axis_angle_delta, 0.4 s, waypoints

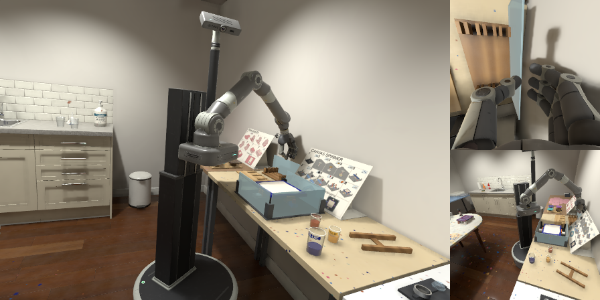R 263 701 158, 19 31 -93, 48 80 36, 13, tips 0 -19 176, 30 17 178, 0 17 178, -30 17 178. Base. Camera 797 -1028 516, -51 83 -20, 84 54 10

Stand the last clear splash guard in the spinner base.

position: 0.0 -0.2 -3.0; gripper: 1.3; thumb: 0.0 0.0 0.0; index: 0.0 0.0 0.0; middle: 0.0 0.0 0.0; ring: 0.0 -0.1 0.0
base: 0.0 0.0 0.0
